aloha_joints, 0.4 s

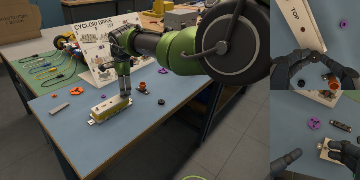R joints 31 -18 109 33 -95 37, 392 -317 131, 45 -13 -88, 21 -95 25, 49, tips 0 -34 131, 12 33 132, -12 33 132. L joints -24 6 75 14 -46 157, 503 17 63, -3 3 -100, 76 -65 -4, 19, tips 0 19 145, 12 -17 146, -12 -17 146. Torso joints 826. Base. Camera 151 449 449, 47 -68 -56, -83 -56 0
[-0.412, 0.105, 1.315, 0.247, -0.800, 2.733, 0.15, 0.000, 0.019, 0.145, 0.012, -0.017, 0.146, -0.012, -0.017, 0.146, 0.533, -0.320, 1.904, 0.574, -1.657, 0.648, 0.39, 0.000, -0.034, 0.131, 0.012, 0.033, 0.132, -0.012, 0.033, 0.132, 0.826, 0.000, 0.000, 0.000]

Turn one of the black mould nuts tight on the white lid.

[-0.324, 0.221, 1.160, 0.665, -1.277, 1.648, 0.03, 0.000, 0.005, 0.140, 0.012, -0.008, 0.143, -0.012, -0.008, 0.143, 0.533, -0.321, 1.905, 0.575, -1.657, 0.648, 0.39, 0.000, -0.033, 0.130, 0.012, 0.033, 0.132, -0.012, 0.033, 0.132, 0.826, 0.000, 0.000, 0.000]
